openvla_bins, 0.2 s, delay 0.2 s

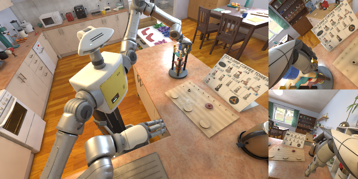R 67 170 542, 54 16 83, 78 -47 -42, 104, tips 9 -10 133, 25 112 135, 7 113 135, -11 113 131. L 449 -317 1083, 14 69 71, -97 23 -3, 10, tips 17 -38 133, 25 -64 135, 6 -63 135, -11 -47 60. Base. Camera 927, -13 -69 -71

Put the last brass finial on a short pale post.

128 128 128 128 128 128 255 128 128 128 128 128 128 128 128 128 128 128 128 122 119 137 128 128 128 0 127 130 129 128 128 128 128 128 128 128 128 128 128 128 128
